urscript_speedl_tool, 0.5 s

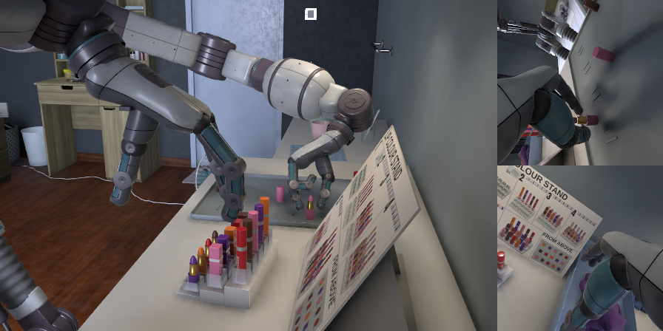R -88 209 550, 0 100 0, 97 0 -23, 119, tips 21 -14 152, 30 130 154, 6 130 155. L 143 416 1062, -1 81 -58, 100 0 -1, 14, tips 22 -34 153, 23 -82 155, 9 -54 93. Base. Camera 462, 0 30 96, 100 0 0

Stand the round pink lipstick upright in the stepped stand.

speedl(in_tool([0.000, 0.000, 0.000, 0.00, 0.00, 0.00]), a=5) # right
rq_move(0) # right
set_thumb([0.000, 0.000, 0.000]) # right
set_index([0.000, 0.000, 0.000]) # right
set_middle([0.000, 0.000, 0.000]) # right
speedl(in_tool([0.000, 0.000, 0.000, 0.00, 0.00, 0.00]), a=5) # left
rq_move(241) # left
set_thumb([0.000, -0.012, 0.000]) # left
set_index([0.001, 0.015, 0.000]) # left
set_middle([0.000, 0.000, 0.000]) # left
set_base([0.000, 0.000, 0.000])
